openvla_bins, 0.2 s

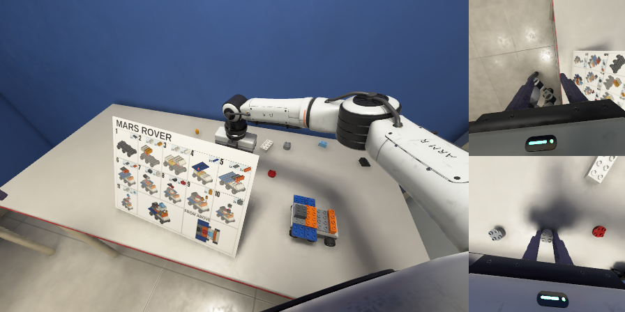R 5 44 696, 0 68 73, 94 24 -23, 30. L -393 87 263, 0 68 73, 26 -71 66, 70. Base. Head -15 47. Camera 560, 0 -68 -73

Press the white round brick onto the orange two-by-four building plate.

128 120 120 128 128 128 0 128 128 128 128 128 128 139 128 128 128 128 128
